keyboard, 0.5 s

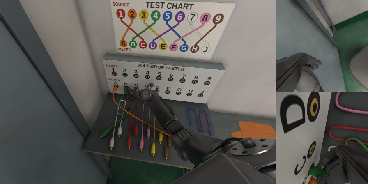R -72 599 580, -77 -7 63, -8 100 2, 12, tips 6 27 103, 18 51 104, 1 53 105, -8 36 47, -18 36 43. L -232 781 -108, 9 94 -33, 37 -34 -86, 81, tips 13 10 103, 18 -89 104, 3 -90 105, -11 -90 102, -24 -88 86. Base. Head -26 47. Camera 1574, 0 73 68, 100 0 0

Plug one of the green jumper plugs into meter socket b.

R> a3 f2 s17 x12 L> w2
